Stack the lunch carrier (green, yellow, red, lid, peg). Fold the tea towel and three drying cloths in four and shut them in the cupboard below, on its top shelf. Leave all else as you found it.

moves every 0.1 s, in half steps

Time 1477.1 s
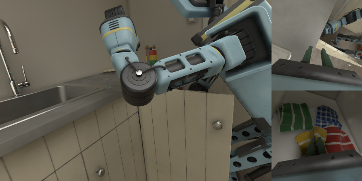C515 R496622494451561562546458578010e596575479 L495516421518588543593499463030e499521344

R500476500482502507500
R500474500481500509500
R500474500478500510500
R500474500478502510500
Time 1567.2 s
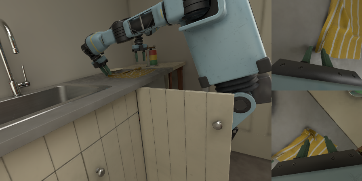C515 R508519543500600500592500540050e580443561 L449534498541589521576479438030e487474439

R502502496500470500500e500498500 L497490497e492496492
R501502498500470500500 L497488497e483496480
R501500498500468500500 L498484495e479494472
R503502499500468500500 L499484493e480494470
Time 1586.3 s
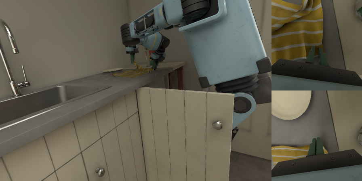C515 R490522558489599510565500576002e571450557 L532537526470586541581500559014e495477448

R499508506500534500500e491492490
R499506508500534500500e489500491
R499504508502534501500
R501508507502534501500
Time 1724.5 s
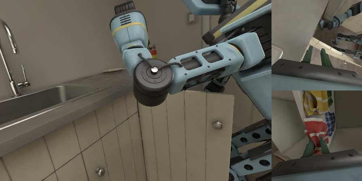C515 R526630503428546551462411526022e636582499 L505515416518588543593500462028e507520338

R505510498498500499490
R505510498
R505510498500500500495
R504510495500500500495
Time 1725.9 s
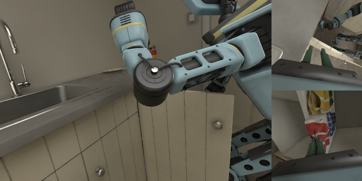C515 R528632502427545551463411526006e637583498 L505515416518588543593500462028e507520338

R505490498498500499500
R503482497500500500500
R500474500504500502500
R497468501504500506500
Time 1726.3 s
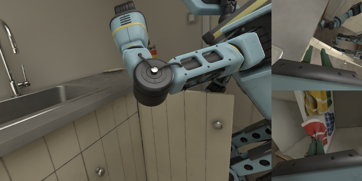C515 R528628502427545551463411526004e638583499 L505515416518588543593500462028e507520338

R497464503503500508500
R498462506506500507500e503494514
R496460505506500507500
R495460502505500509500
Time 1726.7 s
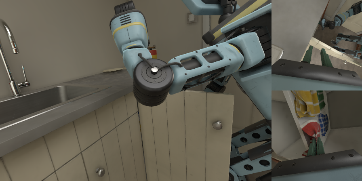C515 R528620502425539553468408523004e639582502 L505515416518588543593500462028e507520338

R495458502507500509500
R496456505507500509500
R496456505507500509500
R496456505507500509500
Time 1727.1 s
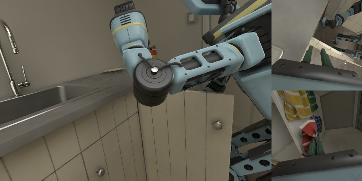C515 R527611503422532554474405518004e640581503 L505515416518588543593500462028e507520338

R497454503505500509500
R497456503506500507500
R497460503505500504490e495494513
R497462503e494492515
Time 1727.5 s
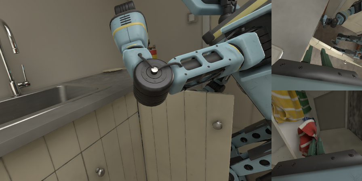C515 R526601504421526556479403515004e639581505 L505515416518588543593500462028e507520338

R497464501
R497466501
R499470502
R499474502501500503500
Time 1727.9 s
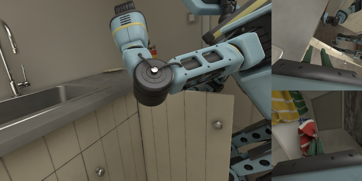C515 R526594504421526555479403515004e639579507 L505515416518588543593500462028e507520338

R499482502
R500490500
R500496500
hold
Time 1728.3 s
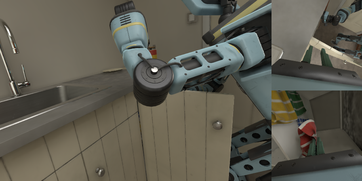C515 R526591504421525556480403514004e639579507 L505515416518588543593500462028e507520338

hold
hold
hold
hold
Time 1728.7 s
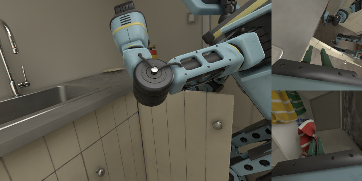C515 R526591504421525556480403514004e639579507 L505515416518588543593500462028e507520338

hold
hold
hold
hold
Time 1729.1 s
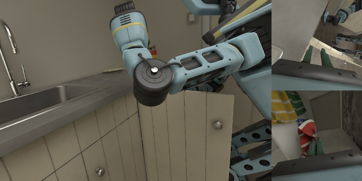C515 R526591504421525556480403514004e639579507 L505515416518588543593500462028e507520338

hold
hold
R497500503
R492500508
R486500518
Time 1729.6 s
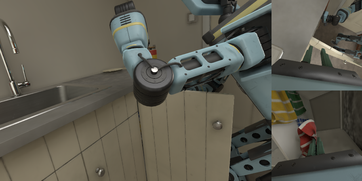C515 R525591505421525556480403514004e638579507 L505515416518588543593500462028e507520338

R480502526
R475502533
R474504535
R475506533
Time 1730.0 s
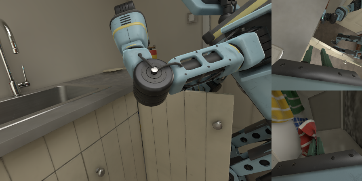C515 R520592511421525556480403514004e635577509 L505515416518588543593500462028e507520338

R479508530
R488514519
R495520507e494496504
R500524500e497500501
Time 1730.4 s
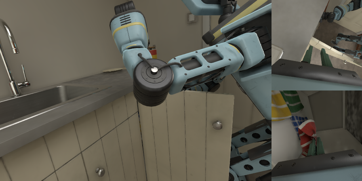C515 R517594516421525556480403515004e633576510 L505515416518588543593500462028e507520338

R503524499e502504494
R504528495
R507526494
R509528493
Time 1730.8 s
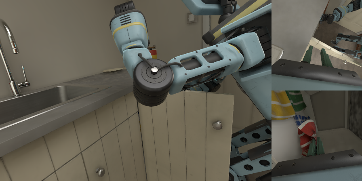C515 R517601515421525556480403514004e634577508 L505515416518588543593500462028e507520338

R510528491
R511528489
R514528488
R514530488
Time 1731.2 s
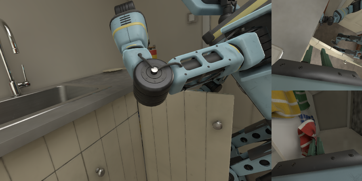C515 R520607513421525556480403514004e636579506 L505515416518588543593500462028e507520338

R514530488
R513528490
R514528488
R514526488
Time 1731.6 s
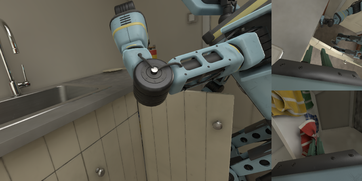C515 R523613511421525556480403514004e637581503 L505515416518588543593500462028e507520338

R515526489
R516528487
R514526487
R514522488
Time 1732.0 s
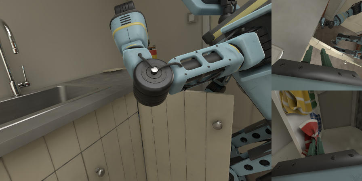C515 R526619508421524556480403514004e639582501 L505515416518588543593500462028e507520338

R513520490
R508514492e500500500
R503508497
hold
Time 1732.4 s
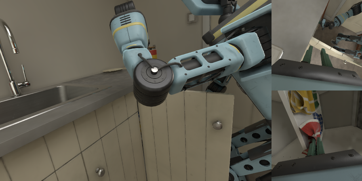C515 R528622506421524556480403514004e640583500 L505515416518588543593500462028e507520338

R500502500498500499500
R500500500
hold
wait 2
R501500498
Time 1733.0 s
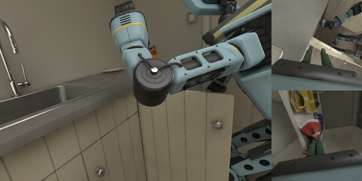C515 R528622507421525555480403515004e640583500 L505515416518588543593500462028e507520338

R503502497501500498500
R507504494499500497500
R507506494497500497500
R507506494498500495500
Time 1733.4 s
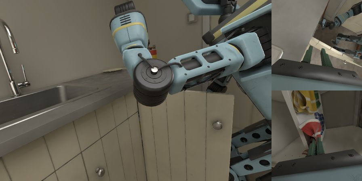C515 R529623505421527555478404516004e641583500 L505515416518588543593500462028e507520338

R507506494498500495500
R509508495495500496500
R509510493495500496500
R508510492496500494500
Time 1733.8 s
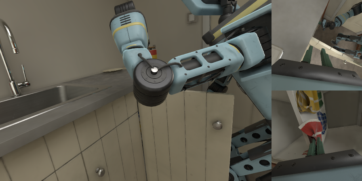C515 R531625504422532554474405519004e642583500 L505515416518588543593500462028e507520338

R504512495495500491500
R503512499493500491500
R500514500491500490500
R499514502492500488500
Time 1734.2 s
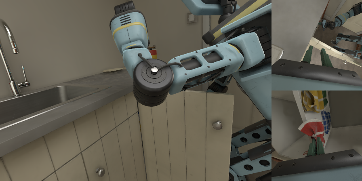C515 R531628504425540553468408523004e642583500 L505515416518588543593500462028e507520338

R497512503494500489500
R497508503494500493500
R499504502497500497500
R500502500499500497500
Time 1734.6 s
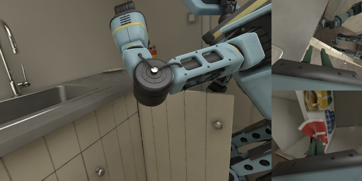C515 R531630504427546551463411527004e641583501 L505515416518588543593500462028e507520338

hold
hold
hold
R500502500500500500510
R499506502500500500506
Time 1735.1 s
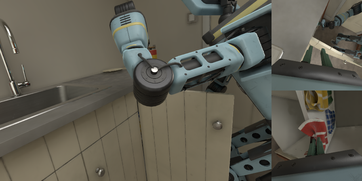C515 R531630504427546551462411527006e641583501 L505515416518588543593500462028e507520338

R499510502500500500514
R499510502
R497510501500500500518
R497510501
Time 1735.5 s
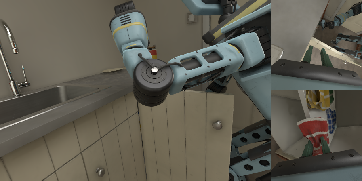C515 R531632504427546551462411527030e640583500 L505515416518588543593500462028e507520338

R497510501500500500509
R500510500
R500508500500500500509
R501510503
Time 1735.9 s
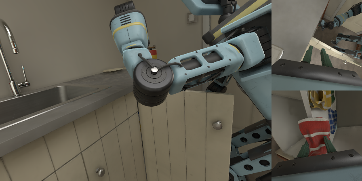C515 R530634504427546551462411527048e639583499 L505515416518588543593500462028e507520338

R499510502500500500509
R500510500
R500510500500500500509
R500510500
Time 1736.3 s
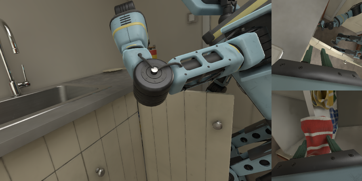C515 R530636505427546551462411527066e639583498 L505515416518588543593500462028e507520338

R500508500500500500509
R500510500
R499510502
R496508505
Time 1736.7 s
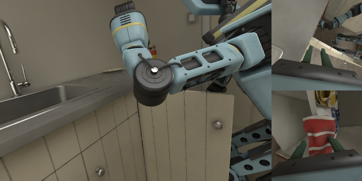C515 R530639505427546551462411527076e638584498 L505515416518588543593500462028e507520338

R491506507
R491506507
R493506506
hold
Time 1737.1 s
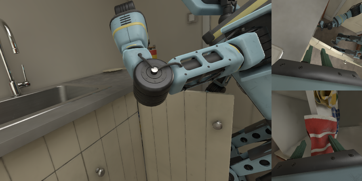C515 R528639506427546551463411526076e636583497 L505515416518588543593500462028e507520338

R499504502
hold
hold
R500502500
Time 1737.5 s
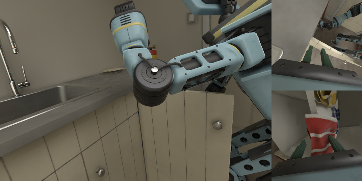C515 R528640506427546551463411526076e636583497 L505515416518588543593500462028e507520338

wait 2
R500504500
hold
R500504500
R500506500
hold
R497506501
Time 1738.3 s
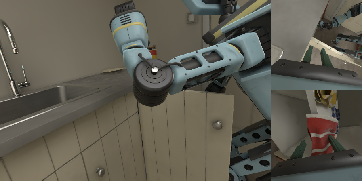C515 R528640507427545551463411526076e636583497 L505515416518588543593500462028e507520338

R493506506
R490504509
R490504509
R490504509
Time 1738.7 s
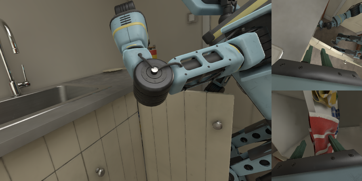C515 R526640508427545551463411526076e634583497 L505515416518588543593500462028e507520338

R492504509
R492506509
R490506509
R490506509
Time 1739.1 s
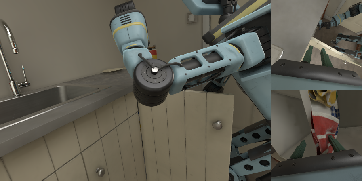C515 R524640510427545551463411526076e632582497 L505515416518588543593500462028e507520338

R492506509
R492504509
R490504509
R490506509
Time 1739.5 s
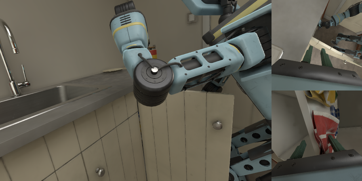C515 R522640512427545551463411526076e630582497 L505515416518588543593500462028e507520338

R490506509
hold
R498506504
hold
hold
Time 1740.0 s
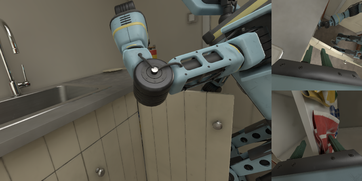C515 R521640512427545551463411526076e629581497 L505515416518588543593500462028e507520338

R502502501
R502502501499500497507
R504502502
R504498500499500497516
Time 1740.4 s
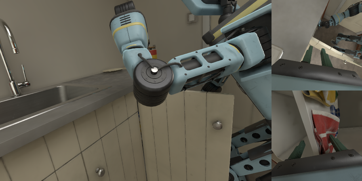C515 R521640512427546551462411526090e629581497 L505515416518588543593500462028e507520338

R505492498
R503490497498500499508
R503492497
R505490498499500497508
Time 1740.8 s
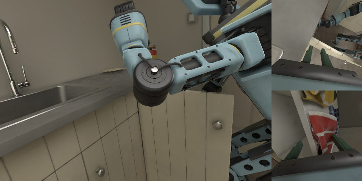C515 R522638512428547550461412527106e631581498 L505515416518588543593500462028e507520338

R508490497
R509490493
R516492487
R520490483
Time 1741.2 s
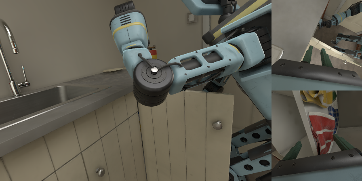C515 R525636510428548550461412527108e634582499 L505515416518588543593500462028e507520338

R525490478
R527490477
R529490478
R526490479
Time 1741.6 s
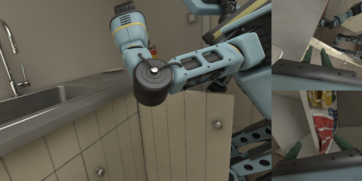C515 R531634505428548550461412527108e640583499 L505515416518588543593500462028e507520338

R525490478497502501500
R523488477495504502496
R518486477489508506500
R513482479482514507496
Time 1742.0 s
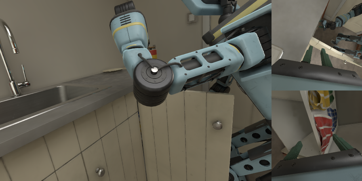C515 R536631500429549551465413535100e645584498 L505515416518588543593500462028e507520338

R507480479476516509500e507504488
R504480480476518511496e504504486
R504480480476518511500e506508481
R504480480474518511496
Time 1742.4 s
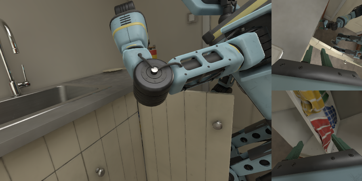C515 R537626496432553550477419555092e646586495 L505515416518588543593500462028e507520338

R505480483474518511500
R504480480476518511497
R504480480476518511500
R504480480474518511496
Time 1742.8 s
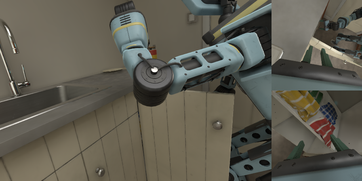C515 R538622491434557548492431572085e648587489 L505515416518588543593500462028e507520338

R504478480476518511500
R503480482476520511500
R498480484474518511500
R496480490474518511496
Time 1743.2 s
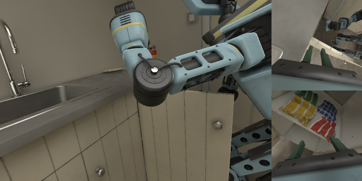C515 R538617488435561546508446584081e648589483 L505515416518588543593500462028e507520338

R493480491476518511500e493502482
R493482491476518511500
R493482491476518511500
R493482491474518511497
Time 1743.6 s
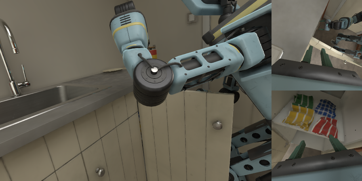C515 R537613486436564543524464590078e647589478 L505515416518588543593500462028e507520338

R493480491474518511500
R493480491476518511500
R492480492476518511500
R492482492476518511496
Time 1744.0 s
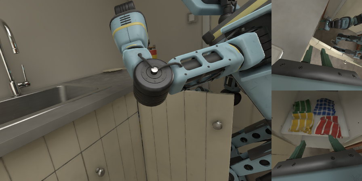C515 R536610484436566539537482591078e646590472 L505515416518588543593500462028e507520338

R493484491476516509500
R495484491479514508500
R495488496486510507500
R496494498492506503500
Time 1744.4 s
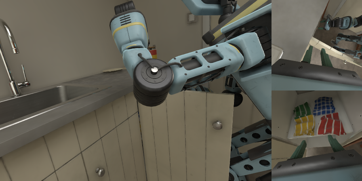C515 R534606482436568536548499588074e644590467 L505515416518588543593500462028e507520338

hold
hold
hold
R506502501
R517504501500502500503
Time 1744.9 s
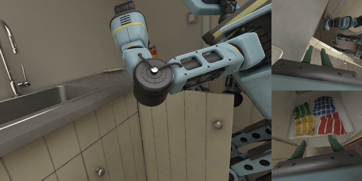C515 R535606482436568535548500588074e644590466 L505515416518588543593500462028e507520338

R536508502497502497500e528502505
R552512505496502494504
R565516506497502492500
R573518507497504492500
